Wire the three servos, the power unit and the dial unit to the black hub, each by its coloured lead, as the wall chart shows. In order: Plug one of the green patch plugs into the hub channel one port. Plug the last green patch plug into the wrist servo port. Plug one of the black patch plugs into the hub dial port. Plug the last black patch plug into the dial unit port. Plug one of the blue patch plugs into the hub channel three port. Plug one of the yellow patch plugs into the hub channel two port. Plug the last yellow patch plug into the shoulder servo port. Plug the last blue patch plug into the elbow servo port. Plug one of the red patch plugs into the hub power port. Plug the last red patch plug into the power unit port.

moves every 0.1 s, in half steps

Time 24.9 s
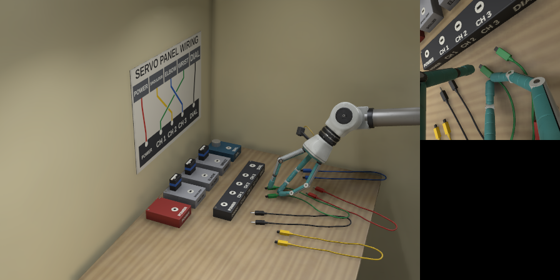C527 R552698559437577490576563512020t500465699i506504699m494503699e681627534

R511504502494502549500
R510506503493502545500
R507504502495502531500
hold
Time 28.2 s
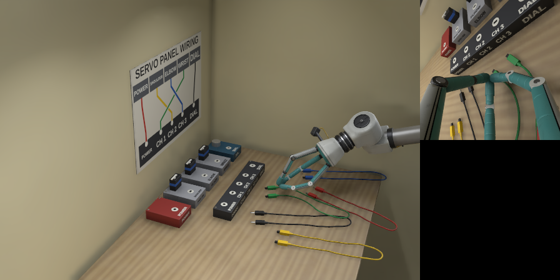C527 R553692560419558488557582508000t500494699i505503698m494503698e691629530

hold
hold
Rt500495499i508505501m492505501
Rt500496499
Rt500494499i507504501
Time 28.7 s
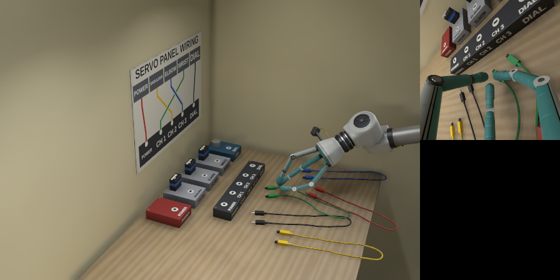C527 R553692560419557488557582508013t500490698i512507699m488507699e691629530

Rt500492500
Rt500492501
Rt500491501
Rt500491501
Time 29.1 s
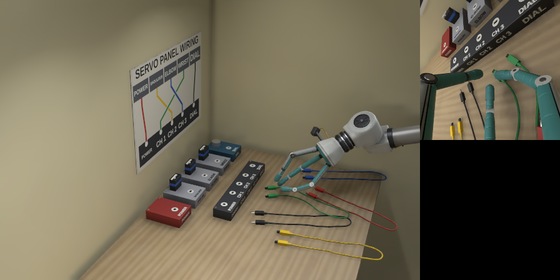C527 R553692560419557488557582508022t500479699i513508699m487508699e691629530

Rt500491500
Rt500491500
Rt500491500
hold
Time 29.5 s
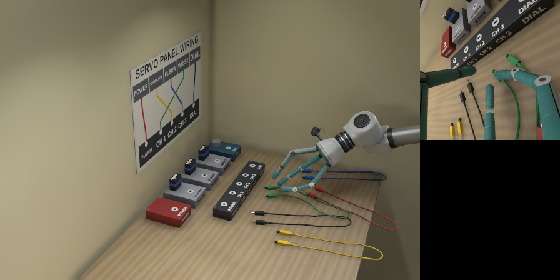C527 R553692560419557488557582508030t500466699i513508699m487508699e691629530

hold
Rt500499500
hold
R499494498501500492500
R498494497503500478500
R494492495505500466500
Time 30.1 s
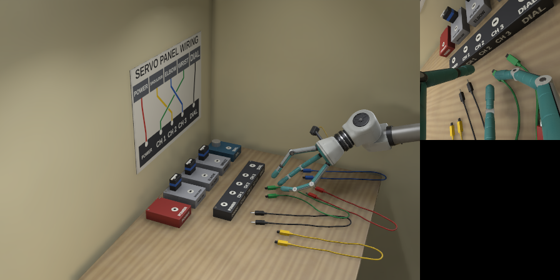C527 R553692560421560488560580509031t500465699i513508699m487508699e690628530

R491494494507500458500
R491494494507500452500
R492494499507500452500
R493496498509500451500
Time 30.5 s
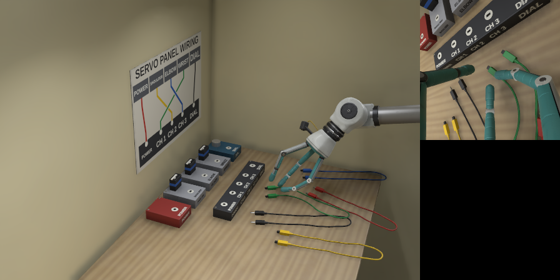C527 R552693559438578490577563512031t500465699i513508699m487508699e681624534

R492496499509500451500
R492498499509500451500
R490498497507502452500
R490498497507502452500
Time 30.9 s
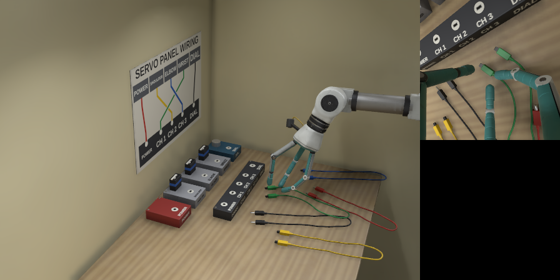C527 R552694560457590493589543514031t500465699i513508699m487508699e667628538

R490498497507502452500
R489498495509500451500
R491500494509500451500
R492498493508500460500
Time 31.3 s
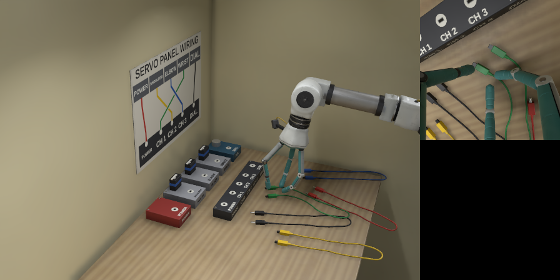C527 R552695560485599497598515515031t500465699i513508699m487508699e649633541

R496496495506500474500
hold
hold
R500498497
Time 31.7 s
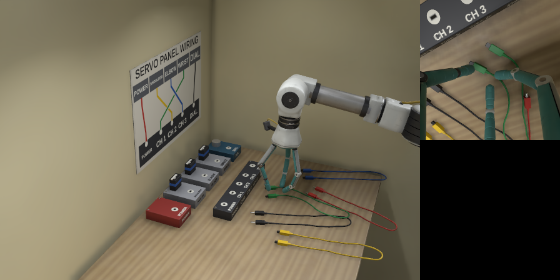C527 R552695560497600499599503515031t500465699i513508699m487508699e641635540

hold
hold
R496508498500498500500
R490518497500496500500
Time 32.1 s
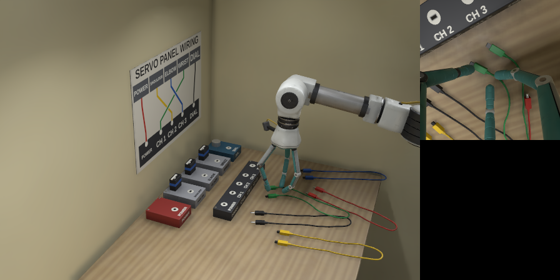C527 R552695560497600499599503515031t500465699i513508699m487508699e641635540

R489524495
R490524497500496500500e487502499
R495518496
R499514498
